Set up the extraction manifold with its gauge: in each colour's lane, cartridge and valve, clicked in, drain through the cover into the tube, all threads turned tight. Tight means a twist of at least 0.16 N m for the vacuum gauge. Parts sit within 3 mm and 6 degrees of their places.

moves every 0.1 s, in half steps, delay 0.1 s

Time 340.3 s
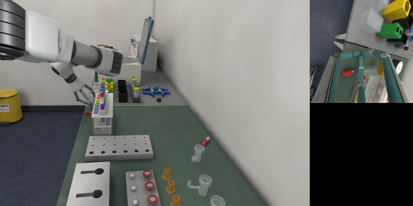C523 R418627520541584535591459493006t500491699i508505700m492504699e456542441

R492498547
R490496545
R492496541
R493496528
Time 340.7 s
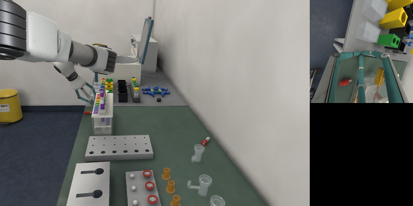C523 R416627529541584535591459493006t500491699i508505700m492504699e450542444

Rt500497500i502501500m498502500
R498494502t500495500i505503500m496503500
R498490498
hold
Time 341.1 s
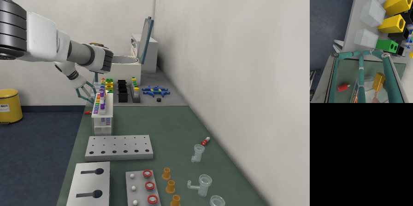C523 R416627533541584535591459493011t500488699i510506700m490506699e447542445

R498492498t500498500i502501500m498501500
R498484498t500493500i506503500m493504500
R498472498t500492500i507504500m493504500
R498464498
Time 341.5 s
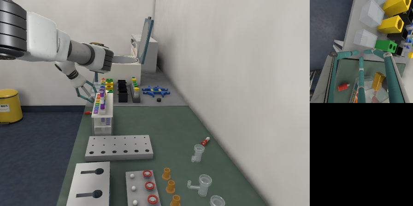C523 R415626533541584535591459493021t500483699i514508700m486508699e447541445

R500464496
R498474498
hold
hold
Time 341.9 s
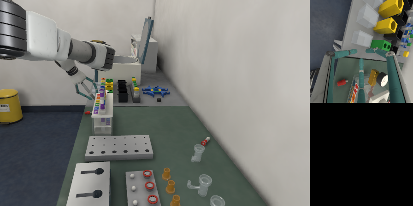C523 R415620533541584536591459493032t500478699i520511700m481511700e448539445

hold
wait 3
R498492478492494503500
R498486454481488506500
R499478422469478511500
